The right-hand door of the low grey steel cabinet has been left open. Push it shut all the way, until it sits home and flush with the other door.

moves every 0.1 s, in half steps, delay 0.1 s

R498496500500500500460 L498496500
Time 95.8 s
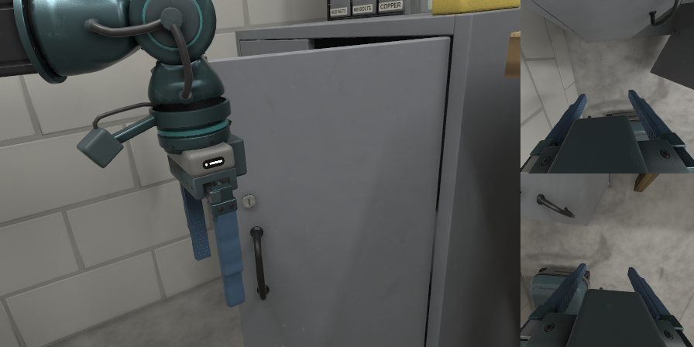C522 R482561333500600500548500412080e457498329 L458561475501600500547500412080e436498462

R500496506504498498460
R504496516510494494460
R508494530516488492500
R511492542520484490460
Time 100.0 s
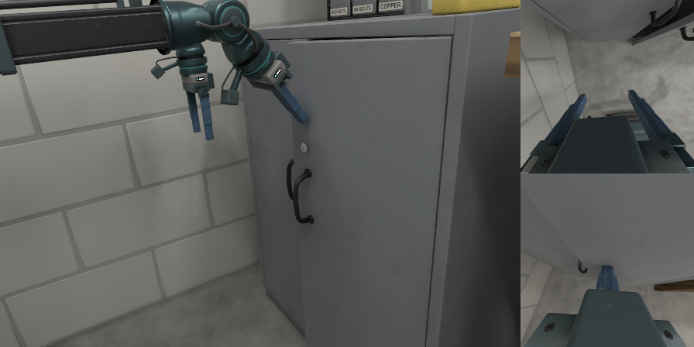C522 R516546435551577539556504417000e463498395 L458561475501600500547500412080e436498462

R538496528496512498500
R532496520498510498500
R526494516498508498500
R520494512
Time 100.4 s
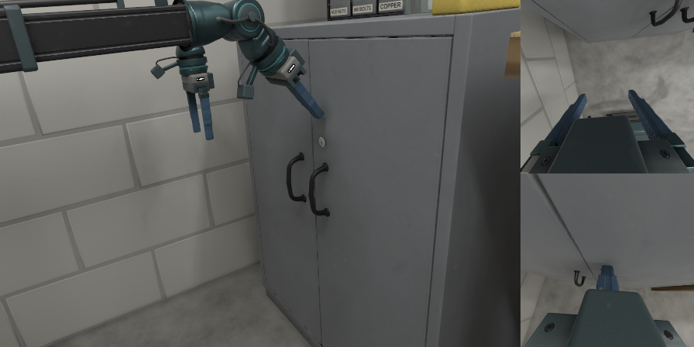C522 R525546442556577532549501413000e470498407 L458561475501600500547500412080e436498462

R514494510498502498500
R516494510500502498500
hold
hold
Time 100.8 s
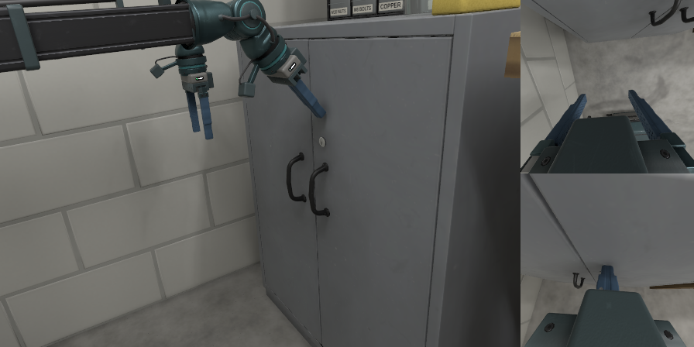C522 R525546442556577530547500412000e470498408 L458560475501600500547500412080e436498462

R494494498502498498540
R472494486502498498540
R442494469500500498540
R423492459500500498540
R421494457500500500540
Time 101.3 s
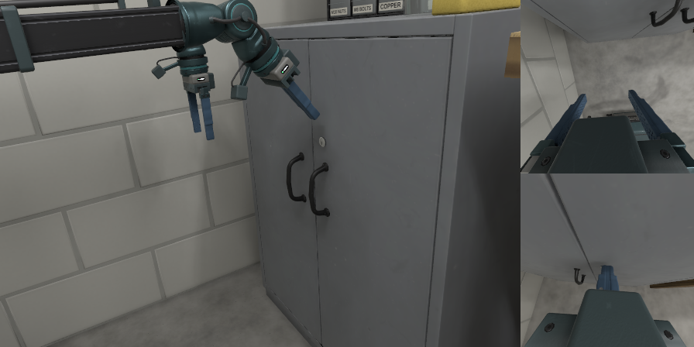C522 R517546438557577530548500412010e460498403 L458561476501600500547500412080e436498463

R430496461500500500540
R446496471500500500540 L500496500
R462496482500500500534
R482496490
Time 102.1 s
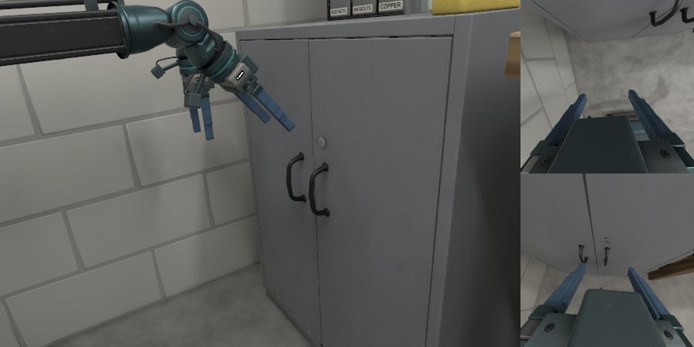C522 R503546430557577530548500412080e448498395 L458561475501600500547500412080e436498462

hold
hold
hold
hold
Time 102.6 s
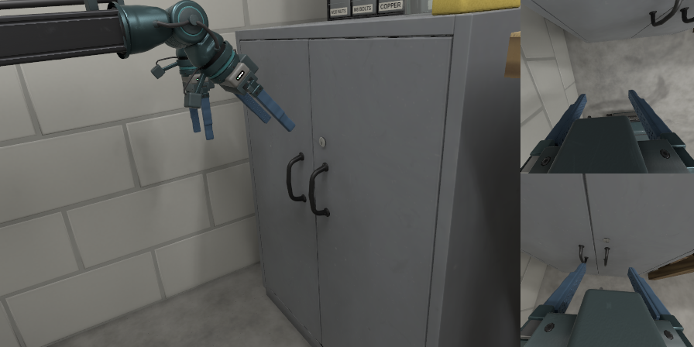C522 R503546430557577530548500412080e448498396 L458561475501600500547500412080e436498462

done
